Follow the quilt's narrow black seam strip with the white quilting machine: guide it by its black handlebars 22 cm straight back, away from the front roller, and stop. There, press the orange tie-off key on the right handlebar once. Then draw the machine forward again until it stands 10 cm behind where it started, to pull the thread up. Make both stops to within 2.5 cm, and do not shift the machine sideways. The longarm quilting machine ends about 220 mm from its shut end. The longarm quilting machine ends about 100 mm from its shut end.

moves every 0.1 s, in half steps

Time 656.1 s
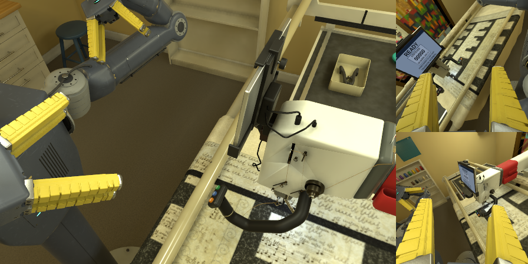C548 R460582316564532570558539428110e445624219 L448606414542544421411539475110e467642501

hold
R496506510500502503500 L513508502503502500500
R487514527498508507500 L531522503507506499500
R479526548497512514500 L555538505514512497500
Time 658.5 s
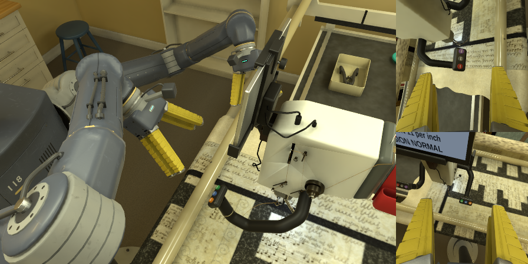C548 R489637357569570480472501404110e461581285 L537668427518571432413544523110e463678496

R513508499
hold
L500498500501500499500
hold
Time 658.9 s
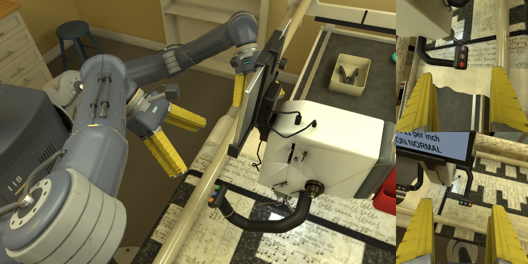C548 R490638357569569478470500405110e461581286 L539670427519571433413544523110e464678495

L501500501500500500460
L502508493501500499500
L503522480
L506538463503500500500
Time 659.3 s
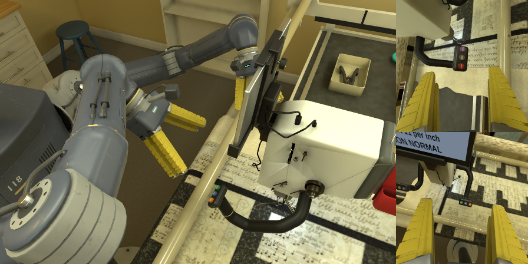C548 R490638357569569479470500405110e461581286 L539672425519572433414545523096e464679494

L511552451503502500500
L512554449
L511544459e509536472
L506528475
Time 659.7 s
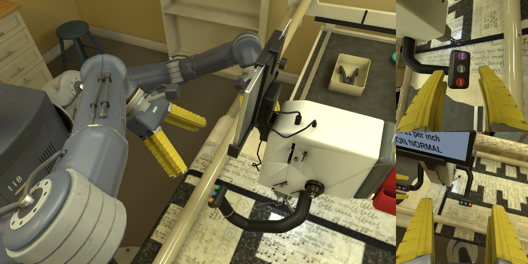C548 R490638357569569479470500405110e461581286 L542682416519573434414544524071e467686489

L505518482
L503510492
L502506496
hold
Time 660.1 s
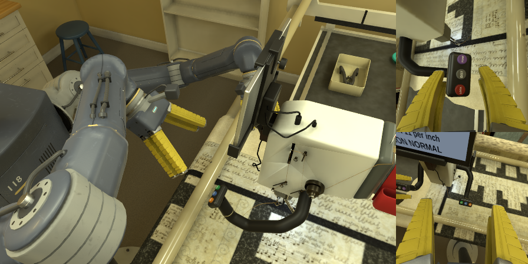C548 R490638357569569479470500405110e461581286 L542684414519573434414544524071e467688487

L500500500500500500460
L500500500500500500460
L500500500500500500460
L500500500
hold
L500500500500500500460
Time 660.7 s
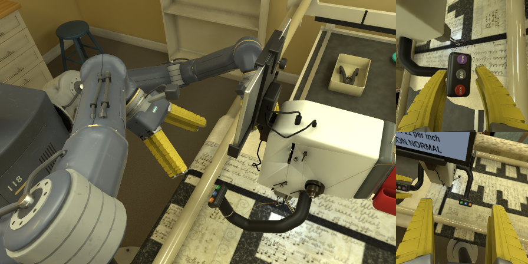C548 R490638357569569479470500405110e461581286 L542684414519573434414544524053e467688487

L500500500500500500466
hold
hold
hold
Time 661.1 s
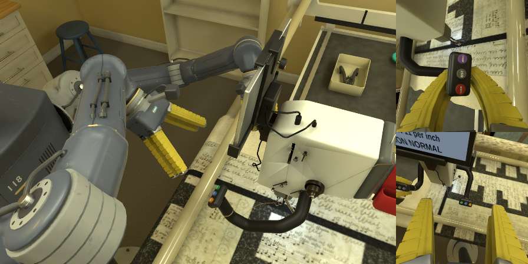C548 R490638357569569479470500404110e461581286 L542684414519573434414545524028e467688487

hold
hold
R510504496 L506502494
R521508493 L516502490
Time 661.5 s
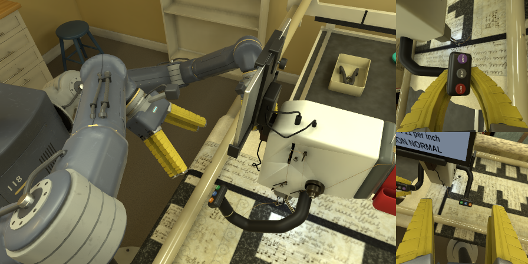C548 R491638357569569479470500404110e461581286 L542684414519573434414544525028e467688487

R537514487 L533502482
R550520483501500501500 L546502476
R567526477e510524473 L561502469
R580532473501500501500e508522473 L571502465
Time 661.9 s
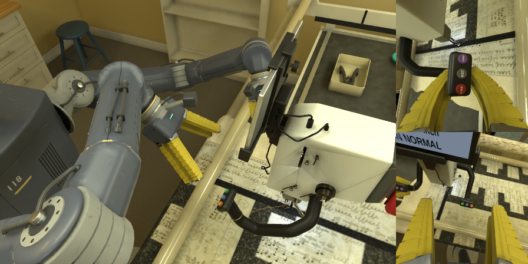C548 R500642354568570479470500405110e463586282 L549684411518573434414544525028e473686483

R590534469 L579502461
R595536467501498501500 L582502458e558490436
R600538465 L583502457e557488432
R600538465 L582502458e555482433
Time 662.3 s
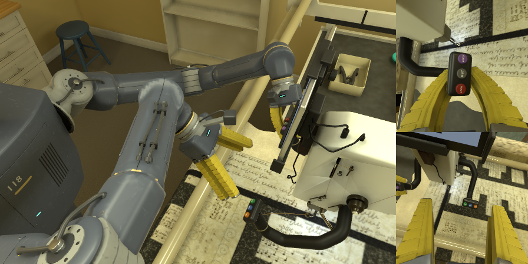C548 R519649348567571479470500405110e466594276 L565684403518573434414544525028e485683471

R597538468501500501500 L580502456e552476433
R597538468e511532492 L577502459e550474433
R593534469e510526496 L573502461
R581530472501498499500e510530496 L566502465
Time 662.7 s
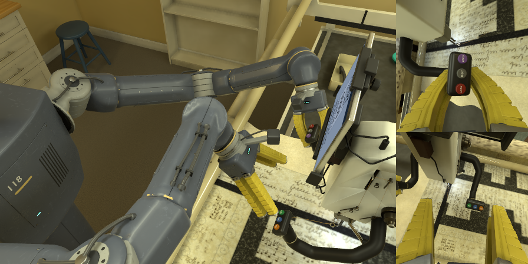C548 R539657342566572479470500405110e469602274 L581684395518572434414544525028e496678457

R567526477e511536495 L554504470
R554520481 L542504477
R538512488 L527504485
R524508493 L516504490
